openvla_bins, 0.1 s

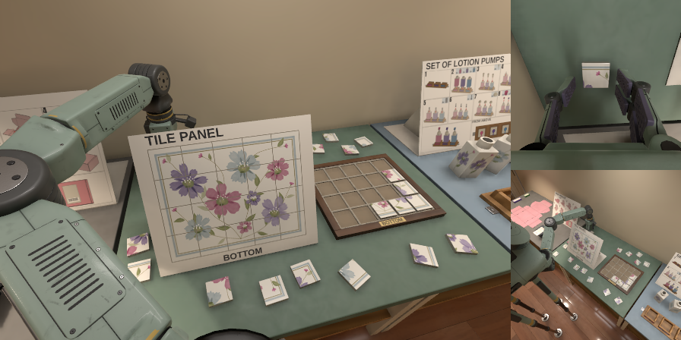R -243 -28 713, 1 74 67, 15 66 -73, 62. Base. Camera 513, 0 -74 -68

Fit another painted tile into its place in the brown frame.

128 132 132 128 128 128 131 128 128 128
